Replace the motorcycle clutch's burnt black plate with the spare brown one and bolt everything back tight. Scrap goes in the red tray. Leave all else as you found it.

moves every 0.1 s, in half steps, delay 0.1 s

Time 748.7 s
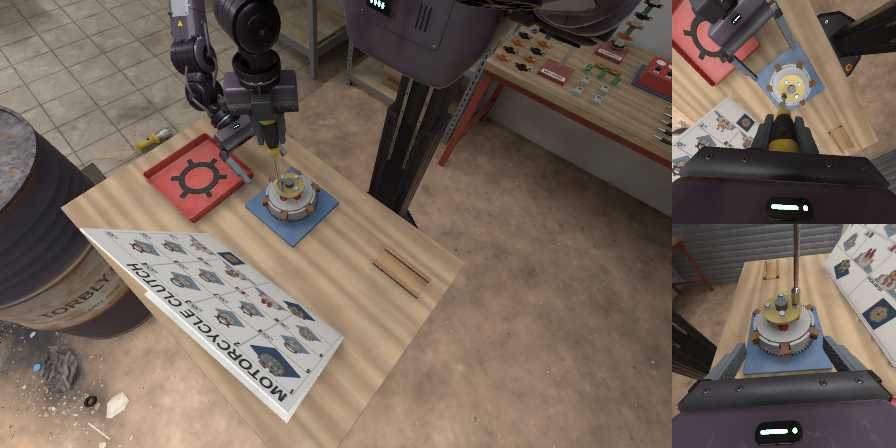C562 R464653370564554445435500424109e429555459 L474611354500600499597500523029e531517312

L501498498500390500500e497502501
L503500499500390500500e498504499
L503498497500390500500e500500500
L503498499500398500500
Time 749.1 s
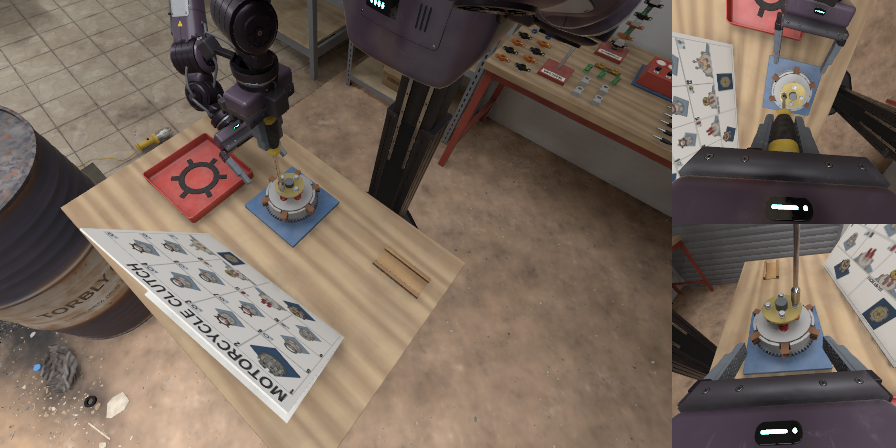C562 R464653370564554445435500424109e429555459 L474611354501600500538500592029e530517312

L503500499500438500500
L503504499500478500500
L504506501
L504508501
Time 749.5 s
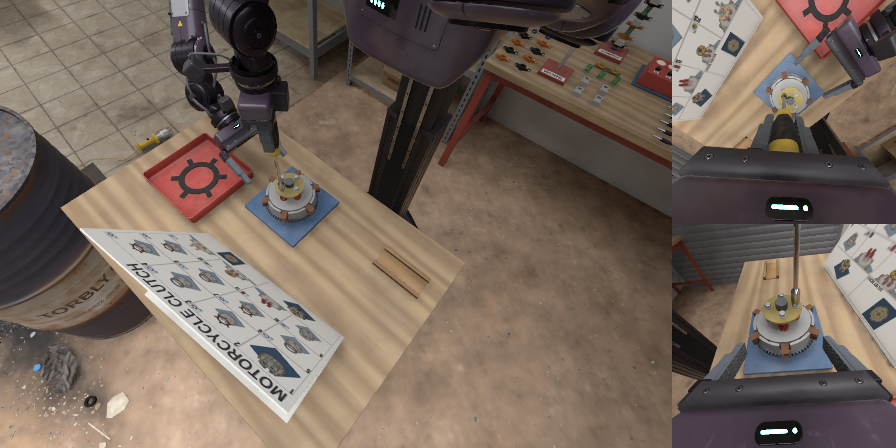C562 R464653370564554445435500424109e429555459 L474612353501600500500500600029e530520311

hold
hold
L504498501499500502500
hold
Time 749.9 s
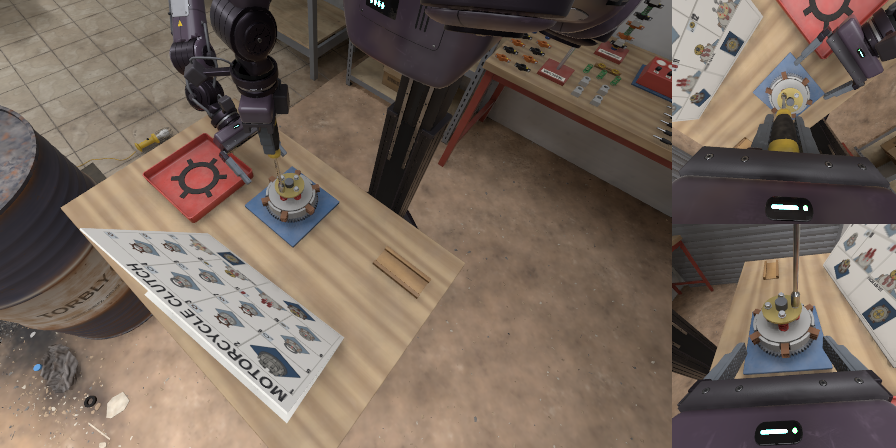C562 R464653370564554445435500424109e429555459 L474613353501600500500500600029e530520311

hold
hold
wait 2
L503498499
hold
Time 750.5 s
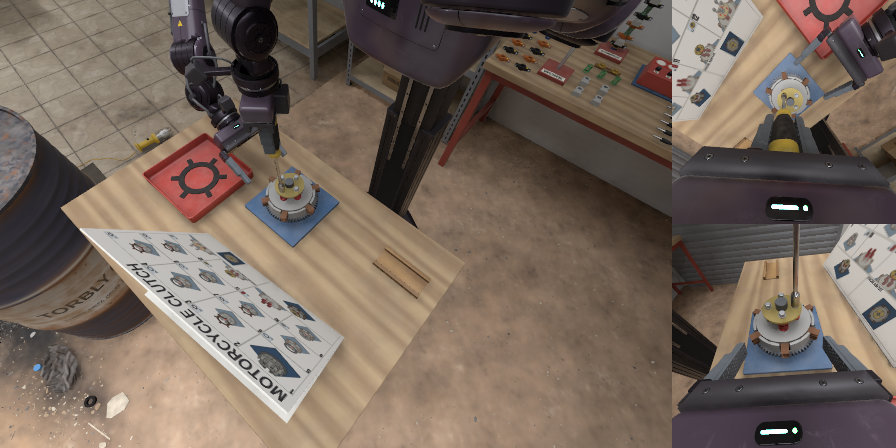C562 R464653370564554445435500424109e429555459 L474613353501600500500500600029e530520311

hold
L502498501
hold
L502498501499526502500e499488508
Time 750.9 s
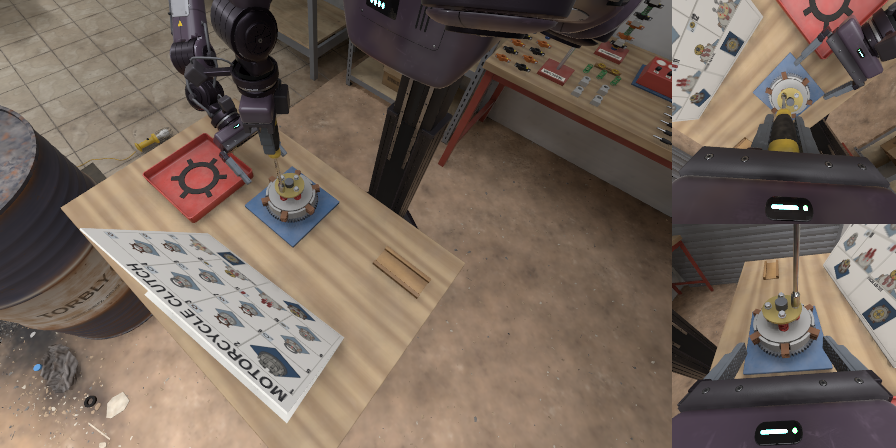C562 R464653370564554445435500424109e429555459 L474613353501600500500500600029e530520311

L504498501499572502500
L503498503499604502500
L503498503499612502500e500466521
L504498501499614502500
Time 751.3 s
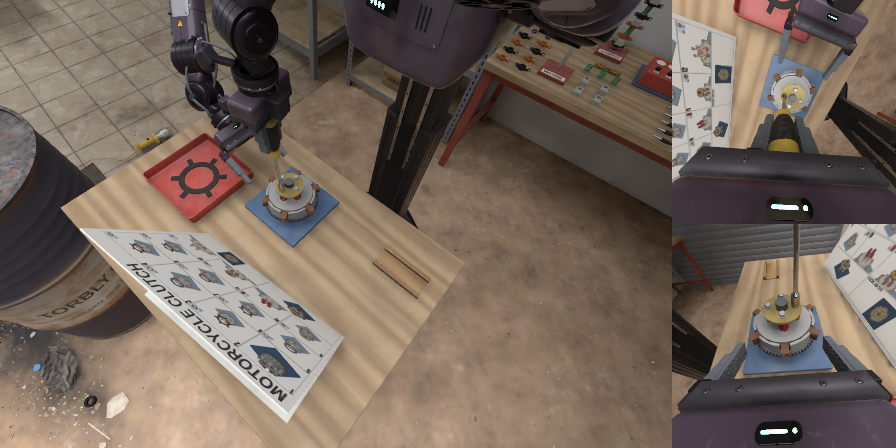C562 R464653370564554445435500424109e429554459 L474613354501600500563499578029e530514314

L506498502497614503500
L506498502497614503500e504466527
L504498499497614501500
L504498499497614501500
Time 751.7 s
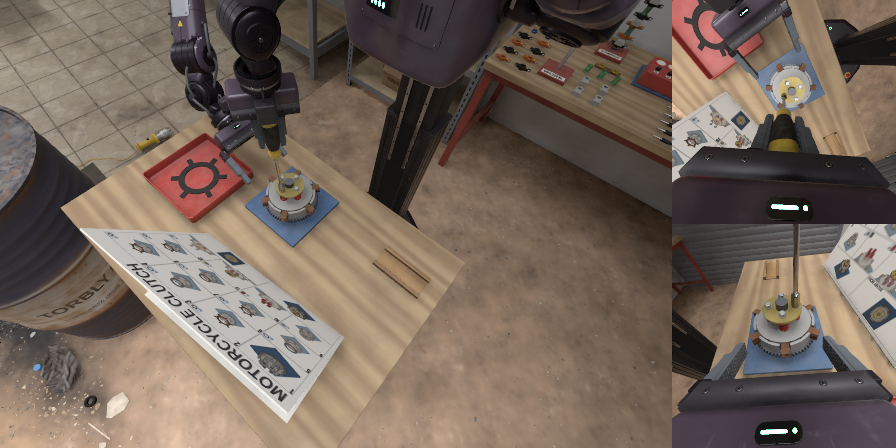C562 R464653370564554445435500424109e429555459 L474613354500600500600500502029e531507319

L504498499497614503500e504468528
L505498497499614504500
L503498497499614502500e504470533
L503498497497614501500
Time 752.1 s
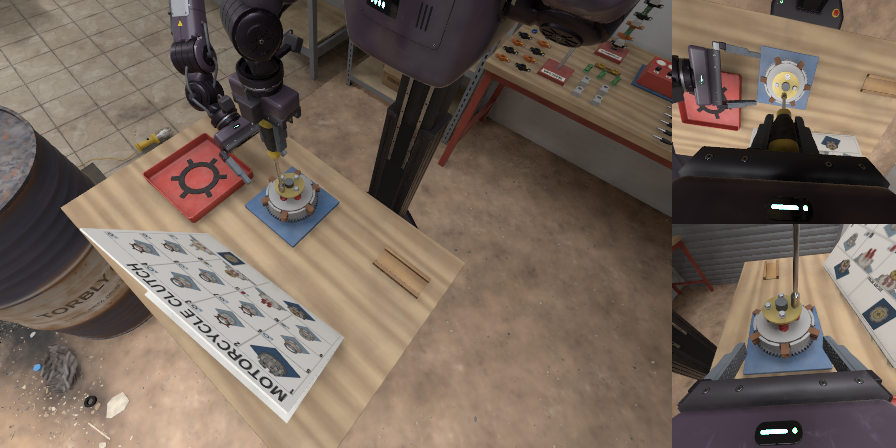C562 R464653370564554445435500424109e428554459 L475613354500600500566501425029e533500324

L503498497497614503500
L503498497499614502500e501488517
L503498497499616502500e499500504
L503498497499616502500e497506495
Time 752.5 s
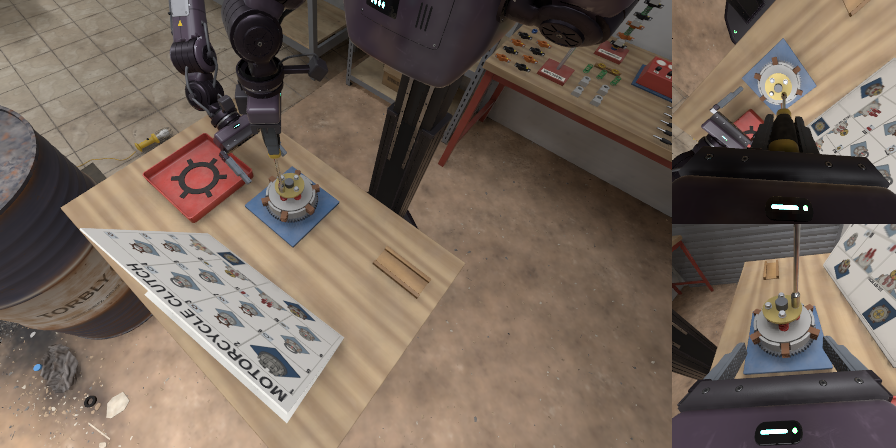C562 R464653370564554445435500424109e428555459 L475613353499600501486500401029e534497328

L501498496499616502500e496504499
L501498498497616501500e495504503
L501498498497616501500e495504503
L501498498497590501500
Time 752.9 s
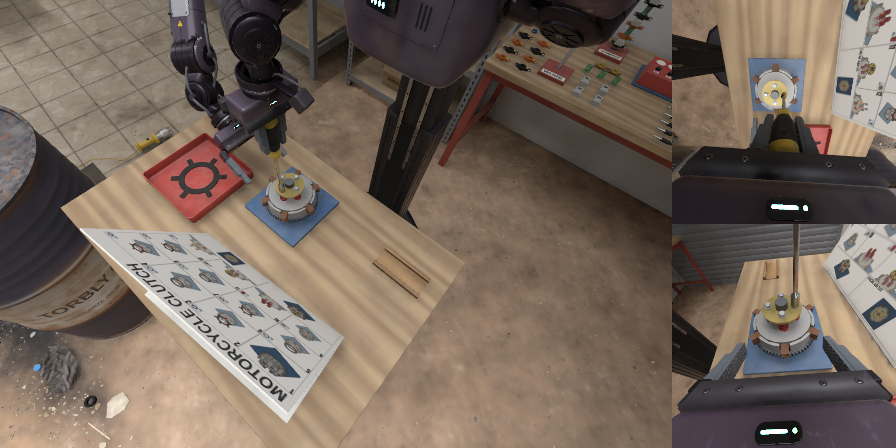C562 R464653370564554445435500424109e428554459 L475613353499600501422500437029e534497327

L503498499499546502500
hold
hold
L502498501499492502500
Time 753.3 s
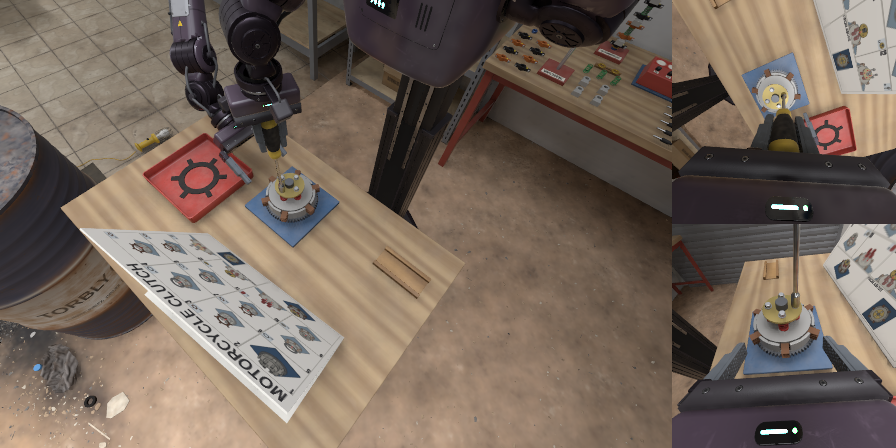C562 R464653370564554445435500424109e428554459 L475613353499600501407500462029e534497328

L502496501497482501500
L503488499499486502500
L503478499499488502500
L504474501499452502500
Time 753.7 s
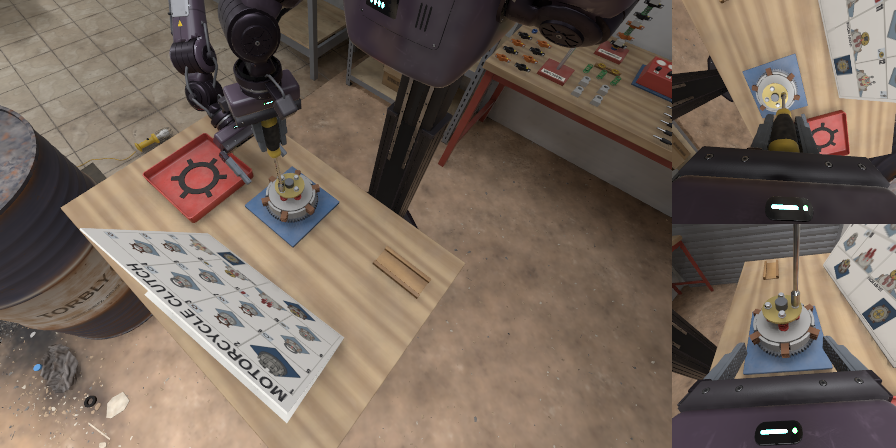C562 R464653370564554445435500424109e428554459 L474611352499600501412499453029e535496327

L508478502500410500500
L507488504503392499500
L506496506502390501500
L508498509500390500500e492528479
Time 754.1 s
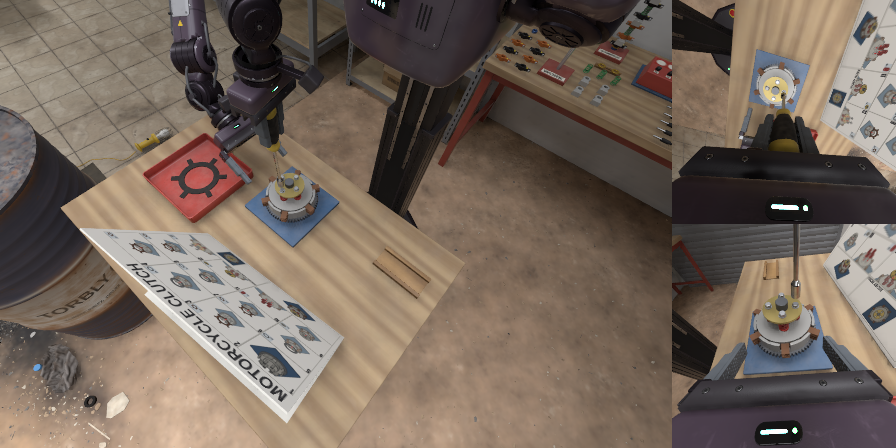C562 R464653370564554445435500424109e428554459 L475608353499600501458500409029e535499322

L510498509500390500500e491526482
L513498512500390500500e492528479
L512498514500390500500e489530482
L512500514500390500500e488532484
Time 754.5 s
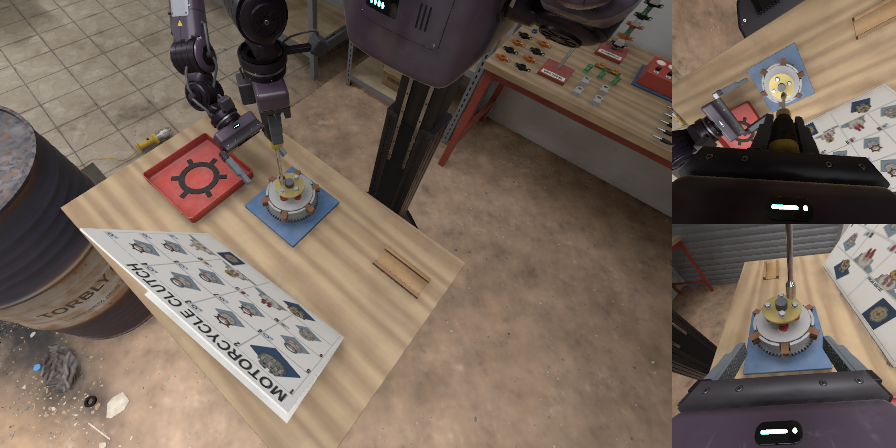C562 R464653370564554445435500424109e429554459 L477608356499600500549500413029e534506316

L512500514502390501500e490530486
L512498514502390501500e488530490
L514498515501390498500e488530490
L512498514501390498500e490520497
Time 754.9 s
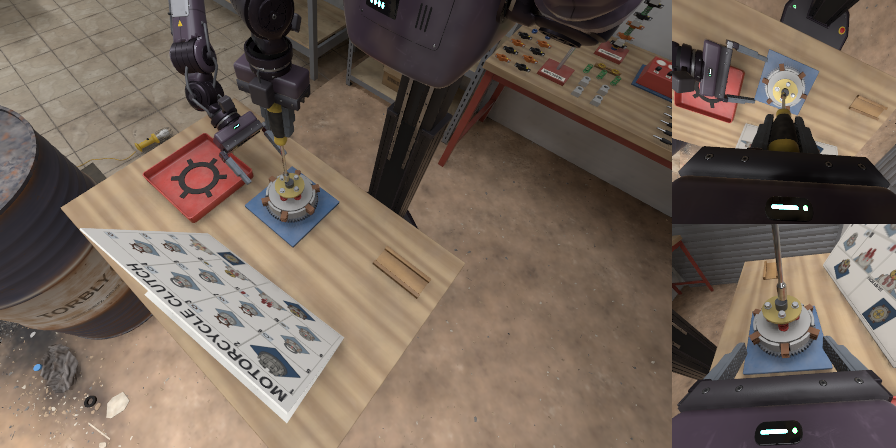C562 R464653370564554445435500424109e428554459 L479608358499600500595501469029e533511313

L512498514500388500500e495506503
L513498512500388500500e496500505
L512498510500390500500e497500503
L508498507500390500500e497500503
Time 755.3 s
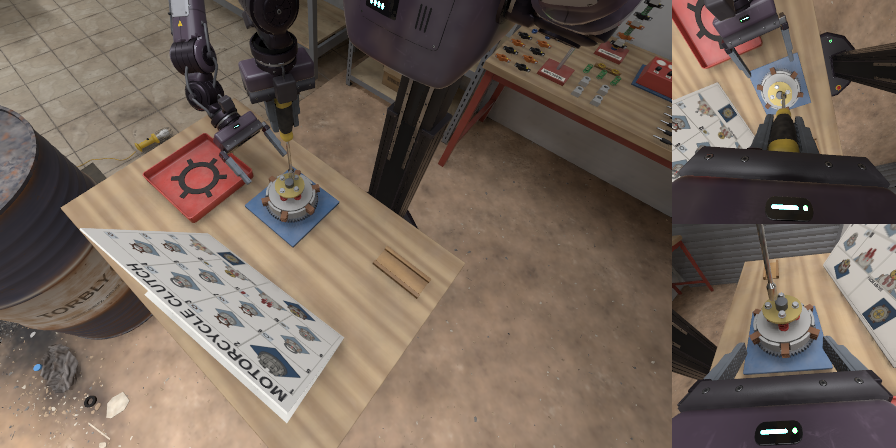C562 R464653370564554445435500424109e429555459 L481608361500600499586500550029e531514313

L508498507500390500500e497500501
L507498504502390501500e497510495
L506500502502390501500e497510495
L505506497500396500500e499506497
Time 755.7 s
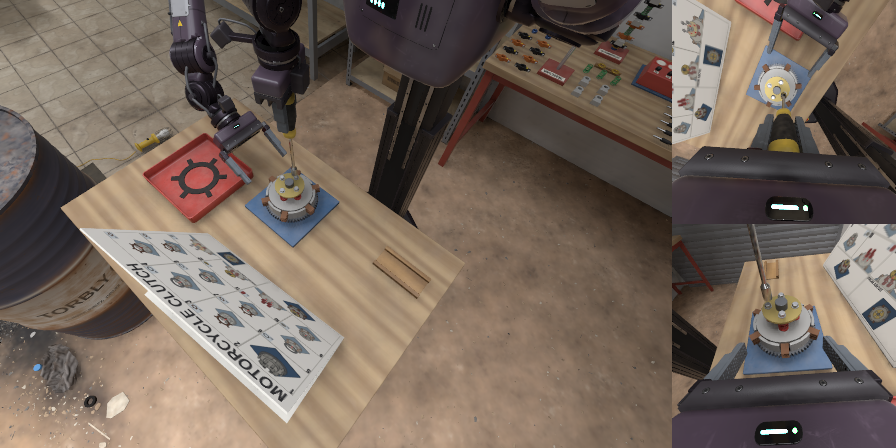C562 R464653370564554445435500424109e428554459 L481608362500600500510500599029e531515312

L505510497500404500500e493532489
L504510499500432500500e490554480
L503508499500470500500e491538489
L503506499500500500500e496508501
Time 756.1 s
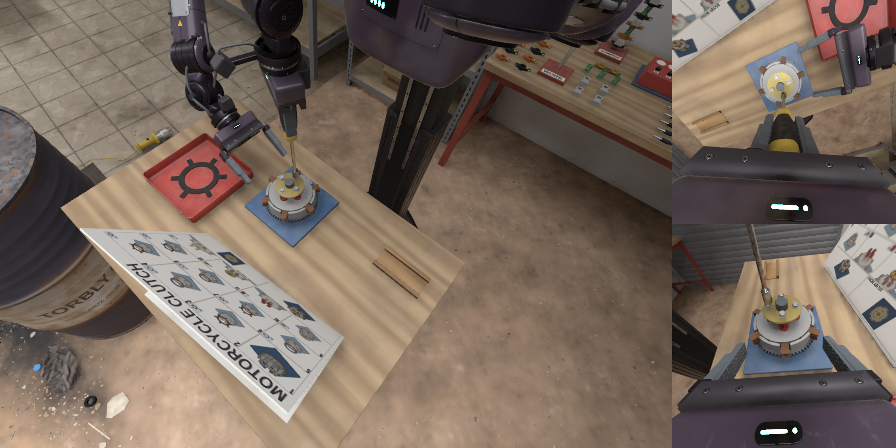C562 R464653370564554445435500424109e428554459 L482611362501600500461500592029e530522309

L504504501500516500500e499486508
L505504504499524502500
L503506503499526502500
L502508501500520500500
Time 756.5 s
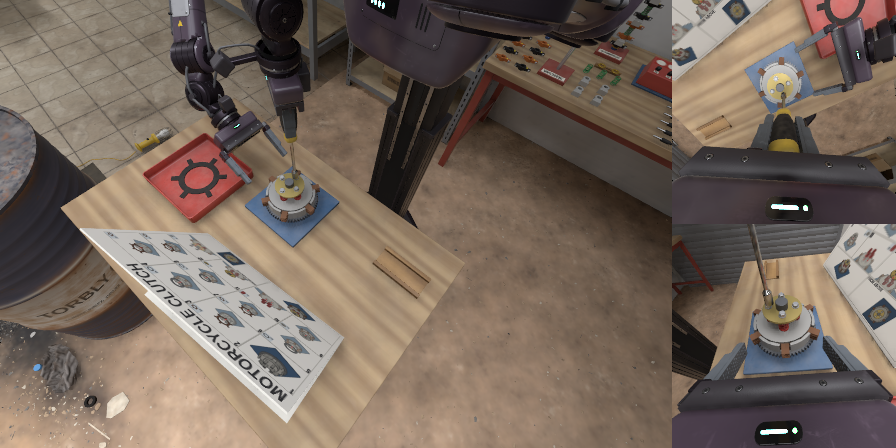C562 R464653370564554445435500424109e429555459 L482611362500600500475500597029e530520311

L502508501
hold
hold
L504506499500498500500
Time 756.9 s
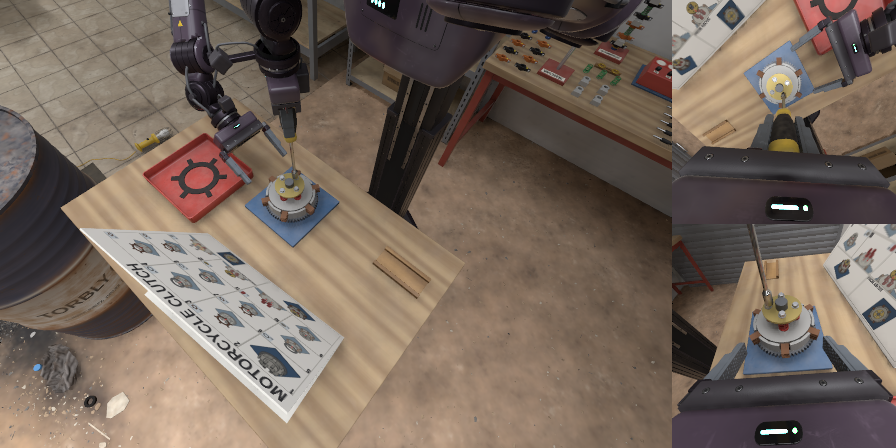C562 R464653370564554445435500424109e428555459 L481611362500600500479500598029e530519311

L506500500502480501500e500502500
L508496501503464499500e501514492
L506496502503474499500e496522494
L504500501500492500500
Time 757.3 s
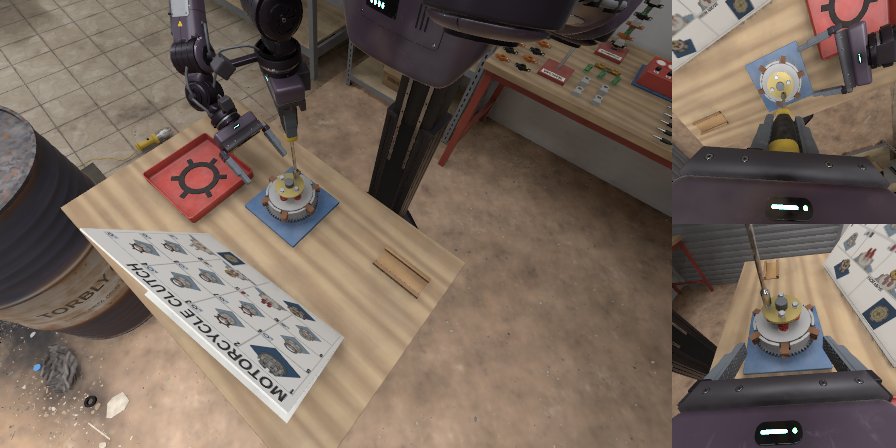C562 R464653370564554445435500424109e429555459 L482611362501600501462499592029e530522309

L504502501500508500500e498490508
L504504501500520500500e499484510
L504504501500526500500
L504506501500524500500
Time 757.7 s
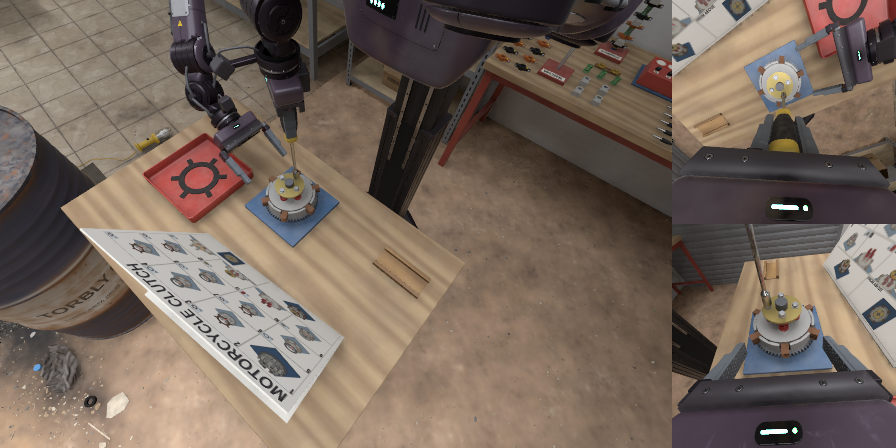C562 R464653370564554445435500424109e429555459 L482611362501600501470499596029e530520310

L504506501500514500500
hold
hold
hold
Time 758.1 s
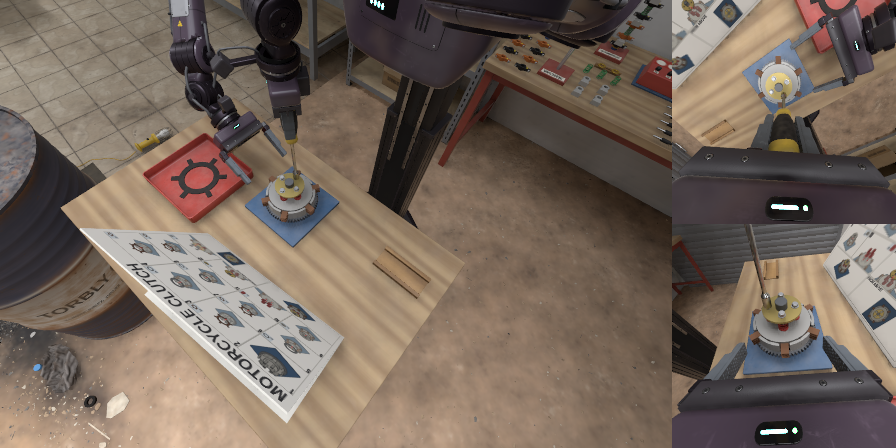C562 R464653370564554445435500424109e429555459 L482612362501600501479499598029e530520311

hold
hold
L504498501500548500500
L503498503500598500500e500474515
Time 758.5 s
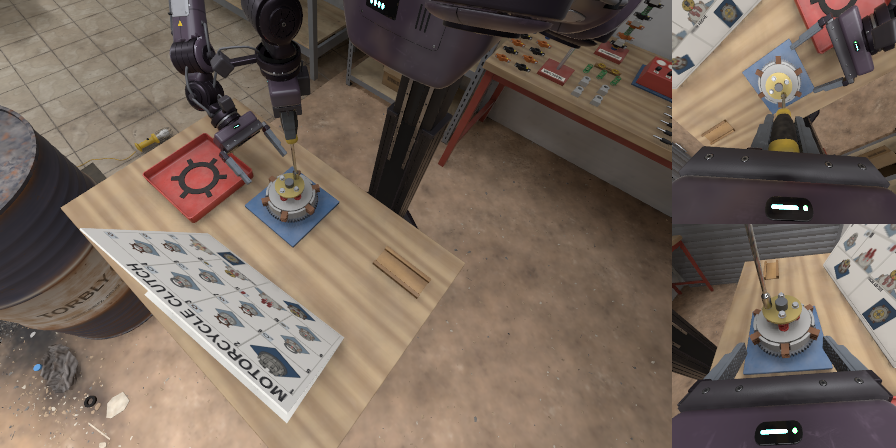C562 R464653370564554445435500424109e429555459 L482612362501600501483499599029e530520311

L505498504500614500500
L507498504499614502500e502466521
L507498504500614500500e503466522
L507498504500614500500e503468524
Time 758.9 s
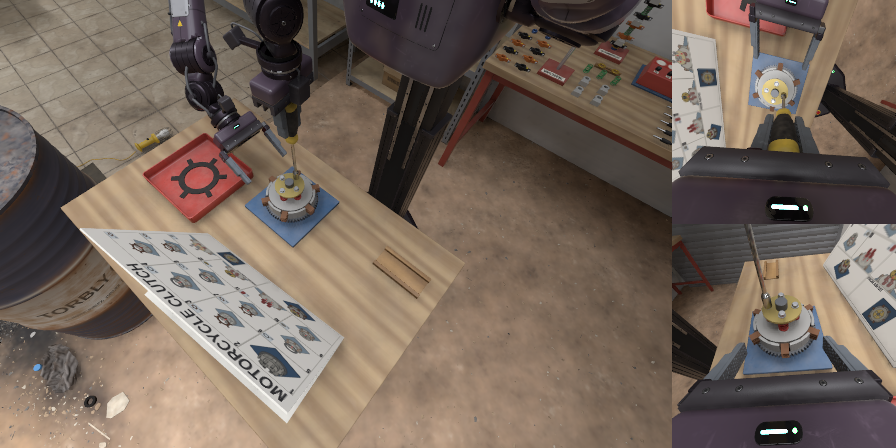C562 R464653370564554445435500424109e429555459 L482612363501600500572500570029e531512315

L508498502500614500500e503468522
L508498502500616500500e506468521
L508498501500614500500e505470523
L506498500500614500500e507470525
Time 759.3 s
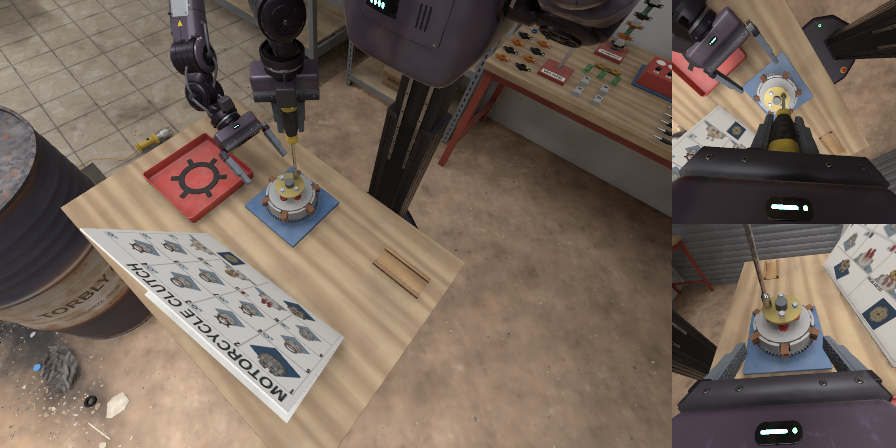C562 R464653370564554445435500424109e428554459 L483612363500600499599500490029e532504320

L506498500500614500500
L506496500498614499500
L507496498500614500500
L506498496500616500500e510470528
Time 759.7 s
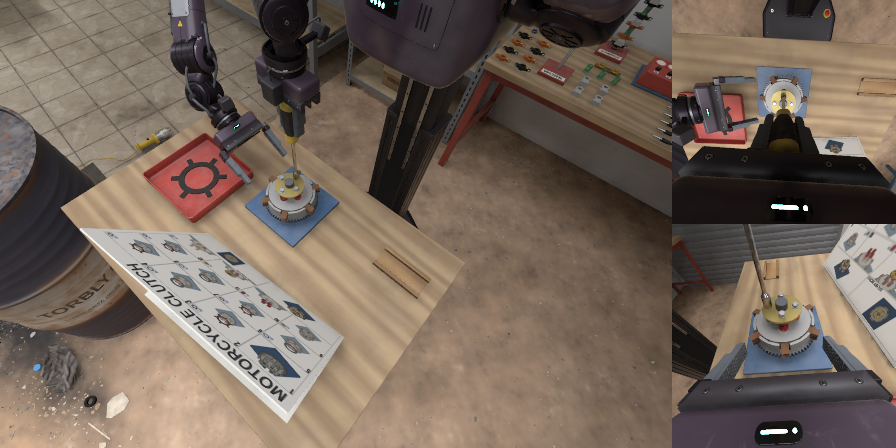C562 R464653370564554445435500424109e428555459 L484612363499600499556500417029e534498325

L505498497500616500500
L503498497499614502500
L503498497499614502500e507476536
L501498498500614500500
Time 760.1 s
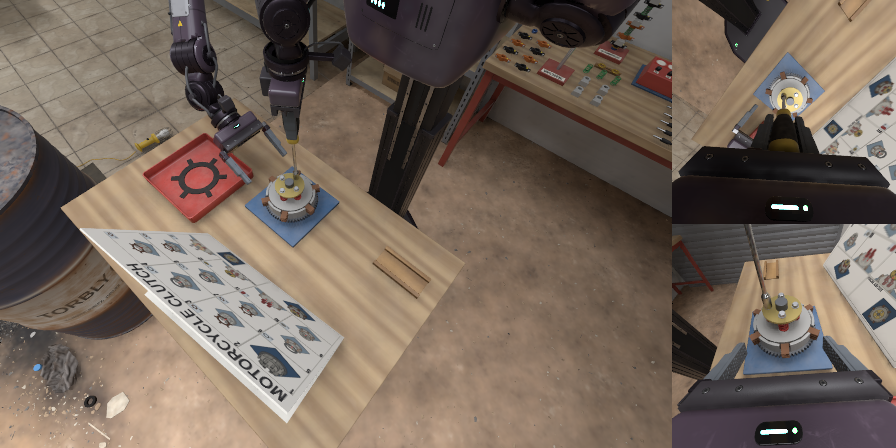C562 R464653370564554445435500424109e428554459 L484612362498600500483500401029e536494330

L501498498497614501500e501494517
L501498498499614502500e497504495
L501498498500614500500e496508486
L499498497500616500500e494506492
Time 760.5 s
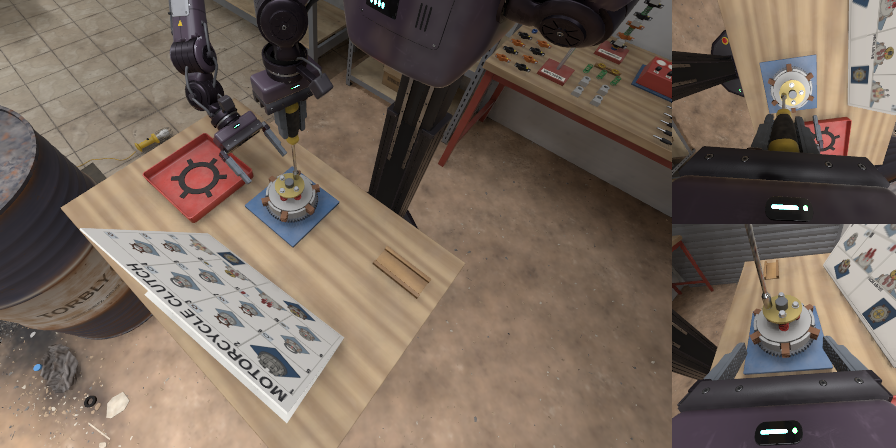C562 R464653370564554445435500424109e428554459 L483612362499600501409499459029e536491334

L500498500502616501500e496504501
L499498502500614500500e496506501
L501498504500614500500e493510496
L501496503502606501500e496504501
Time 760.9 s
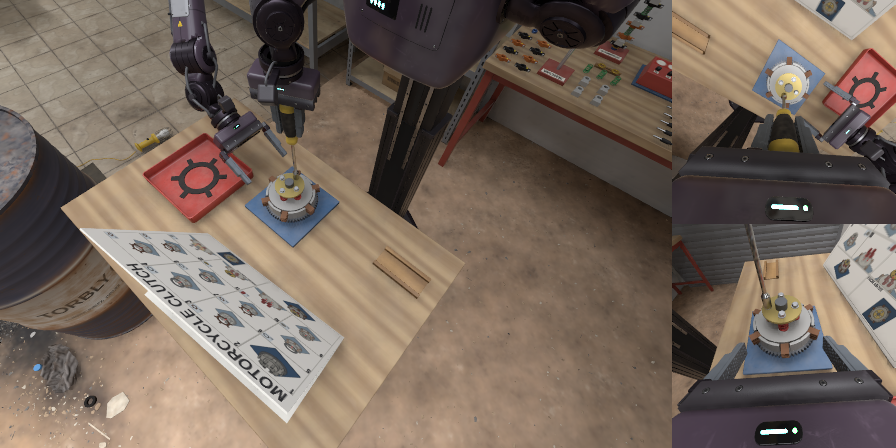C562 R464653370564554445435500424109e429555459 L482612362500600501410499544029e536492333

L502490501502560501500
L504482501502502501500
L506486502502444501500
L506494500500404500500
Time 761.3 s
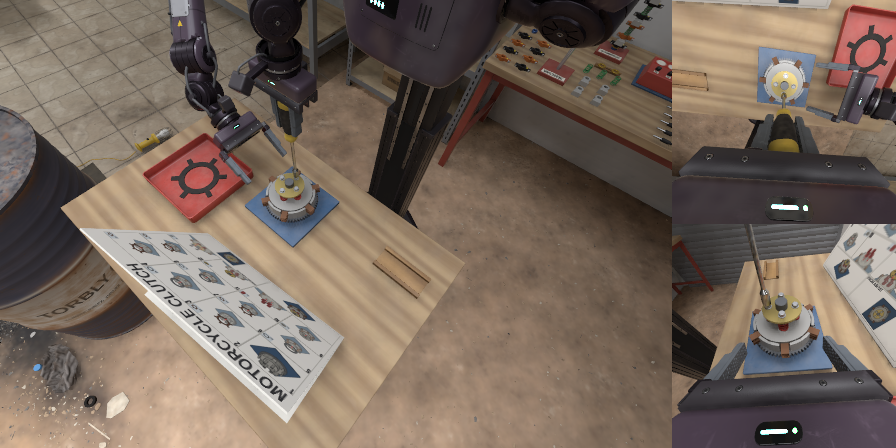C562 R464653370564554445435500424109e428555459 L482610362500600502414499550029e537492332

L507500498500390500500
L507500498500386500500
L506498500500386500500
L506498502500386500500
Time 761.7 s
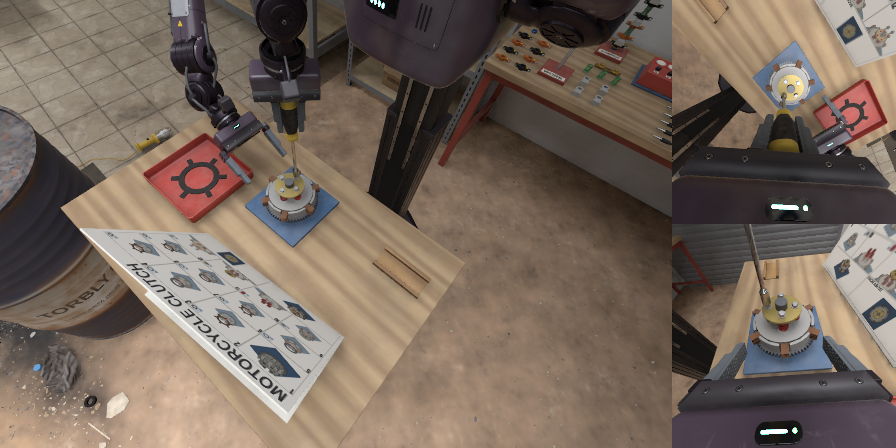C562 R464653370564554445435500424109e428555459 L483610361499600501402499478029e536496325

L508498502500386500500
L508498502500386500500e492528479
L505498504500386500500e491526482
L503500503500386500500
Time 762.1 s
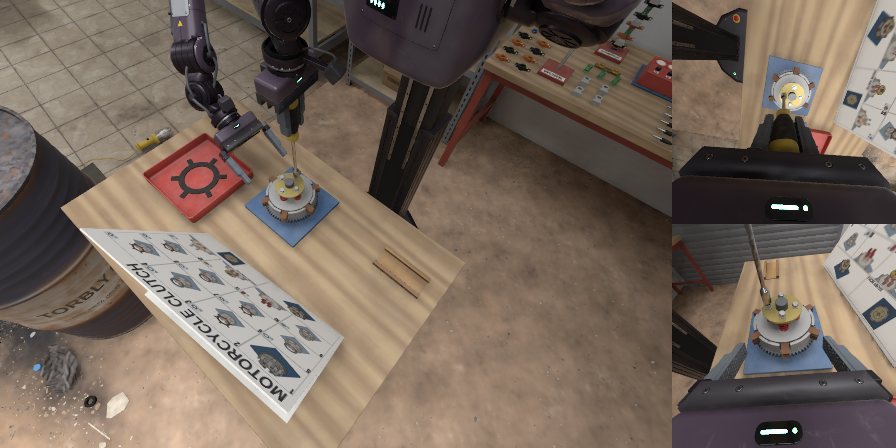C562 R464653370564554445435500424109e429555459 L484610362498600500464500407029e535504318

L503500503500386500500
L503498505500386500500
L503498505500386500500e490524491
L503500505500386500500e492512498
